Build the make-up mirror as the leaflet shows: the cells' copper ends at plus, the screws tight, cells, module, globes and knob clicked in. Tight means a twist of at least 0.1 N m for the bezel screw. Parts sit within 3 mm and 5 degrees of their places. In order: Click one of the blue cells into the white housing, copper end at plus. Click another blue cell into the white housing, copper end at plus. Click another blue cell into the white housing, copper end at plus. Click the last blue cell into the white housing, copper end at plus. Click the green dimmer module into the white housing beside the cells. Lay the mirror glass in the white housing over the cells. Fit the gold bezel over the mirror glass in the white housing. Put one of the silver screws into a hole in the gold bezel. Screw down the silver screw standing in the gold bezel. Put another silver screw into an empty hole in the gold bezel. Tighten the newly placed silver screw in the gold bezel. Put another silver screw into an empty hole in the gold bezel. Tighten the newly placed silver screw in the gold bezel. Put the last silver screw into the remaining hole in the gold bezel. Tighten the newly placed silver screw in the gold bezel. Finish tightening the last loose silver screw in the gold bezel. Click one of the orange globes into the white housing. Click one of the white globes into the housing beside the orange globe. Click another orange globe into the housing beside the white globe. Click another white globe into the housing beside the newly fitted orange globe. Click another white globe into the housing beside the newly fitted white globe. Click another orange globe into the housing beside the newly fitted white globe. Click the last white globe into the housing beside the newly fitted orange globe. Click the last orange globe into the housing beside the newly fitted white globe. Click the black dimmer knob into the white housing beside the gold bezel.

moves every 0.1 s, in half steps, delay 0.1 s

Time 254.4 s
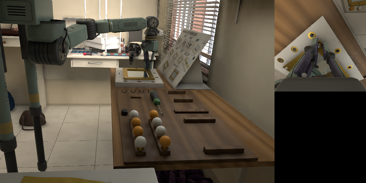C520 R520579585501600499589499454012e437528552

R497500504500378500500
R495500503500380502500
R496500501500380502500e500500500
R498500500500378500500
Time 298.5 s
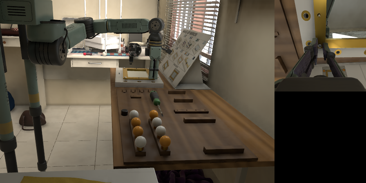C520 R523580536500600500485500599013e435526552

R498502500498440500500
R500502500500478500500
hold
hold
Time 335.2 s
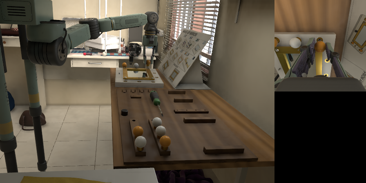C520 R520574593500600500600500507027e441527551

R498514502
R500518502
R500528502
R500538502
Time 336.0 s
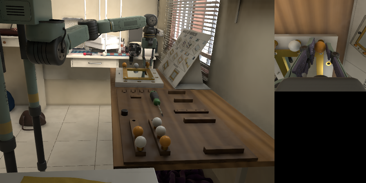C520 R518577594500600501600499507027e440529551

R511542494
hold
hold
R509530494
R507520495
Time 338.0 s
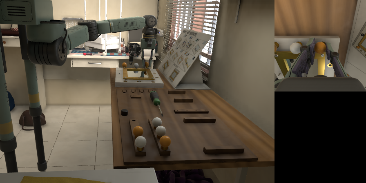C520 R517578595500600500600500507026e439529551

R500478500
R504470499
R509474494
R511484494
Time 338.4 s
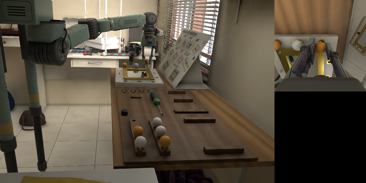C520 R518574594500600500600500507026e440527551

R507494495
hold
hold
hold
R500480500500494502500
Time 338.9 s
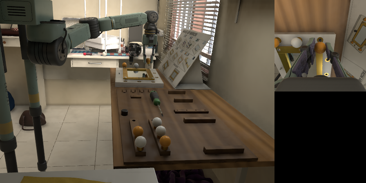C520 R519572594500600500600500507026e441526550

R500464502500486502500
R500466500502476502500
R498484500501468504500
R498494502499464506500
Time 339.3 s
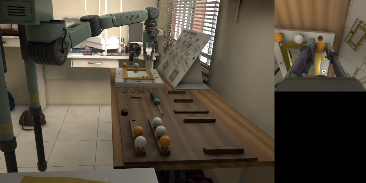C520 R519567594499600500599501517026e443523549

R500496502499464506500
R500496500499462504500
R500496500501464504500
R498498500501464504500
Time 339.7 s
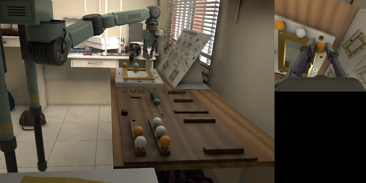C520 R519566594496600498590505543026e446522548

R500498500499462504500
R498498500499462504500
R500498500499464506500
R500498500499464506500
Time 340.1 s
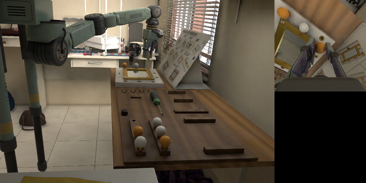C520 R519565594493600497574507566026e449522547

R500500500499464504500
R498500500501464504500
R498500500501464504500
R500500500499464504500
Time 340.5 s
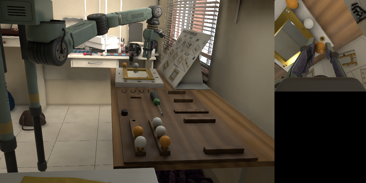C520 R519565594491599494553510584026e452521546

R500500502499464504500
R500500500499466506500
R500500500499466506500
R500500500501470504500
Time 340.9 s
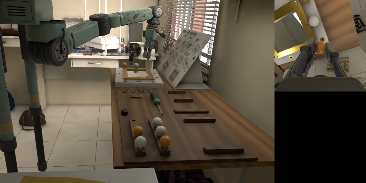C520 R519565594489599491528512595026e456522544

R500500500502472502500
R500500500498470502500
R500500500496464501500
R500500500494452501500
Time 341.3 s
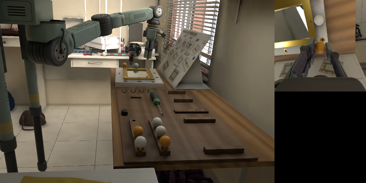C520 R519565594489599488506513599026e458522543

R500500500494442501500
R500502500492436500500
R500502500492432500500
R500502500492430500500
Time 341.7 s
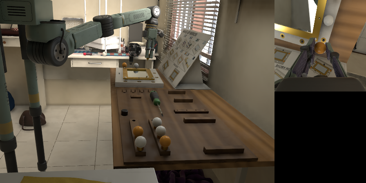C520 R519565594495598479465518592026e460523543

R500502500490428500500
R500504500490428498500
R500506500492430498500
R500510502490428500500
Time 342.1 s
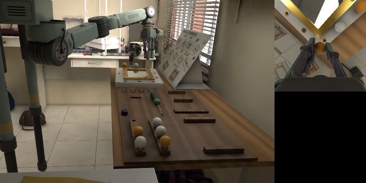C520 R519565594508596474424523561026e452525547

R500518502490434500500
R500534500494454499500
R500542498496480499500
R500532500498492500500
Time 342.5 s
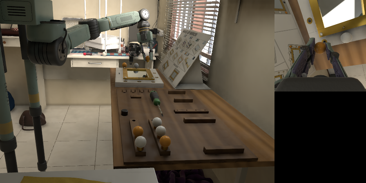C520 R519570594520595475405525520026e440528551

hold
hold
hold
hold
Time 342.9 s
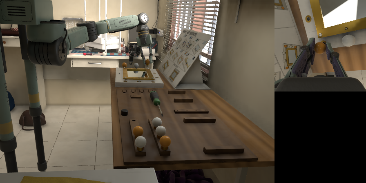C520 R519574594521594475405525516027e438531552

hold
R502512500498500500500
R502522500
R502522500498500502500
R500516500
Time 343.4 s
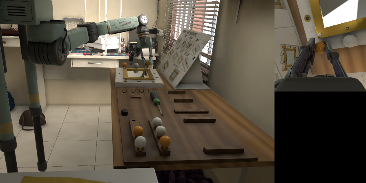C520 R519577594521594474405525516026e438532552

R500514500
R498512500
R498508502
hold
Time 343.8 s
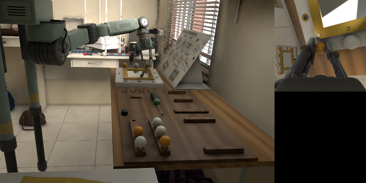C520 R519579594520594473404525516026e439533552

hold
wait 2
R500500500500500500515
hold
hold
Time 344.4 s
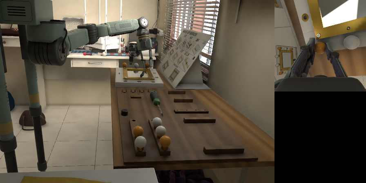C520 R519580594520594473404525516028e438534552

hold
hold
hold
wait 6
R500484500502506500500
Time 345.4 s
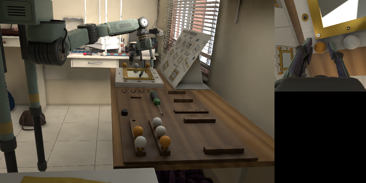C520 R519580594520594473404525516042e438534552

R498470502502514500500
R498474502504526499500
R500488502504534499500
R500496500504536501500
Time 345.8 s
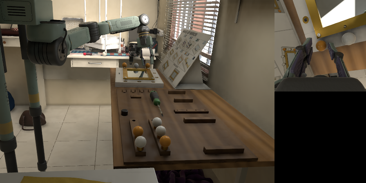C520 R519575594518595473407525526042e441531551

R500498498504536501500
R500498500506538501500
R500498500506536501500
R500498500506536501500
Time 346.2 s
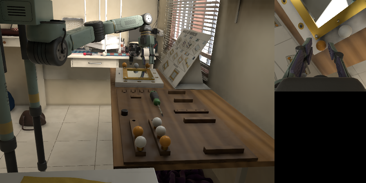C520 R519575594510595472418524552042e449530549

R498498500506538501500
R498498500504538501500
R500498498504536501500
R500498500506534501500
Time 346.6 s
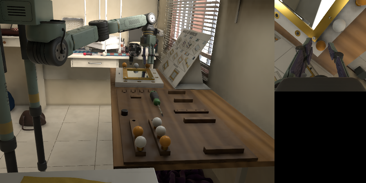C520 R518574594502596474436521574042e454528546

R500498500506536501500
R500498500504536501500
R500500500504536501500
R500500500506538501500
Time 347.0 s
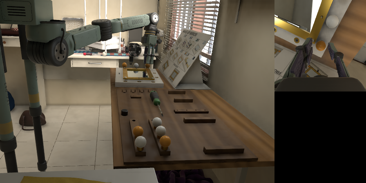C520 R518574594495597478457518589042e458527545

R500500500506538499500
R500498500504540499500
R500498500504546499500
R502498498505548497500
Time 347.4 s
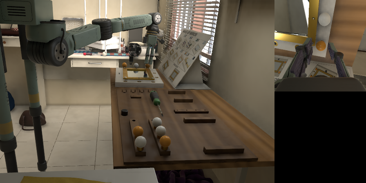C520 R518573594490598484485515598042e458527545

R500498500505550495500
R500498500503548494500
R500498500501544496500
R502498500501542496500
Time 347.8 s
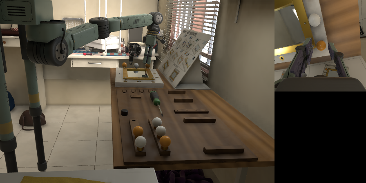C520 R518573594488599491522511597042e454526546

R502498500501538496500
R500498500499536494500
R500500498499536494500
R500500498499536496500
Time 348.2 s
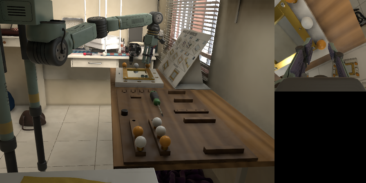C520 R519573594489599495550510586042e451525547

R502500500499536496500
R502500500499536496500
R500500500501536496500
R500498500501536496500
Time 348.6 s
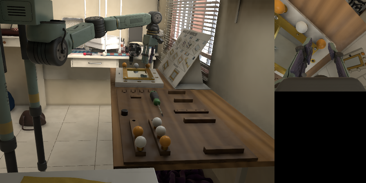C520 R519573594492600497572508569042e448525548

R500498500499536496500
R502500498499536494500
R502502498499538494500
R500500500501536496500
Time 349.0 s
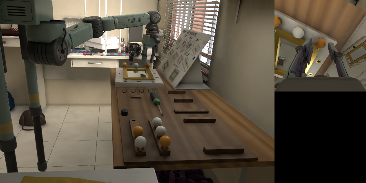C520 R519573593495600499589505546042e445525549

R500500500501536496500
R500500500499536496500
R500502500499534496500
R502508500501526496500
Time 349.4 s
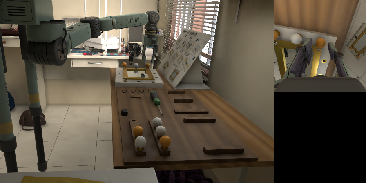C520 R519573593498600500598502520042e442526550

R500516500500516498500
R500522498
R500526498500502500460
R500516500500500500460
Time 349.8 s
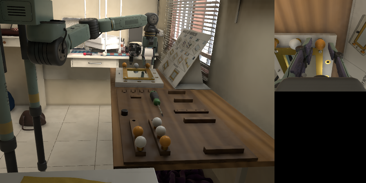C520 R519576593500600500600500507042e441527551

R500506500500500500460
hold
R500500500
hold
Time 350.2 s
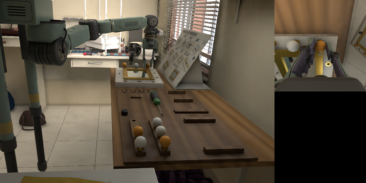C520 R519578593500600500600500507028e440528551

hold
hold
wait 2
R500510500
R500520500
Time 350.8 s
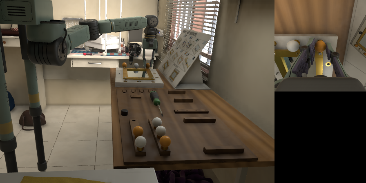C520 R519578593500600500600500507027e440528551

R500530500
R500538500
R500540500
hold
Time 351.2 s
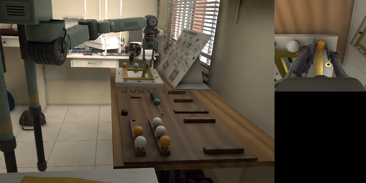C520 R519578593500600501600500507027e440529551

hold
R502530500
R502522500
R502512500
R502506500498500500513
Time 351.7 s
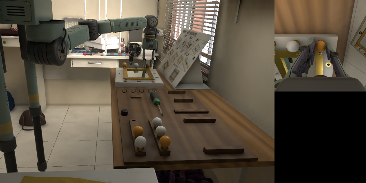C520 R519578593500600501600500507027e440529551

R500504500
hold
R500500500
hold
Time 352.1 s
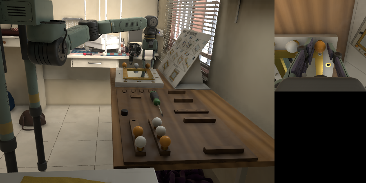C520 R519579593500600500600500507040e440529551

hold
R500466498
R500436492
R500436457
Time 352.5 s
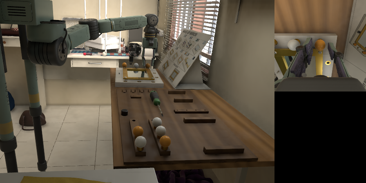C520 R520574593500600500600500507040e440528551

R499462420500498502500
R499482400e464498507
R499494390e468502506
R499502390
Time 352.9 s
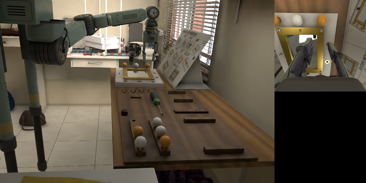C520 R519566576500600501600500507040e435523551

R500504386498498500500
R501500388
R499500390
R499502388
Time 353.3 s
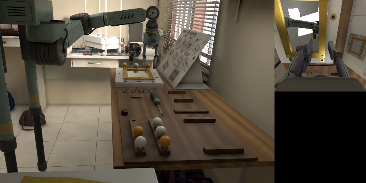C520 R519566552500600501600500508040e430522552

R500502386
R502500386
R501500388498498502500
R499502388
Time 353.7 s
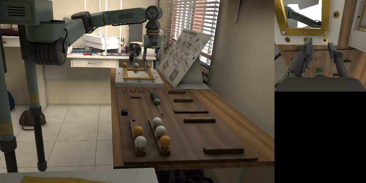C520 R519566527500600501600500509040e433521551

R499502388
R501500388498500500500
R500500386
R499502390498498500500
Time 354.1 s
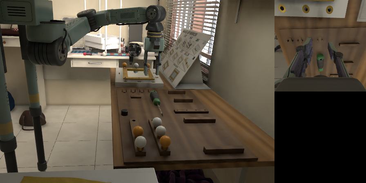C520 R519567503500600501600500509040e441518549

R501502390
R501500390
R499500388
R500500386
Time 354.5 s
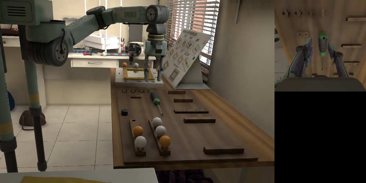C520 R519567479500600501599500510040e453514543

R499500388
R499500388498498500500
R499500388
R501500388e583514439
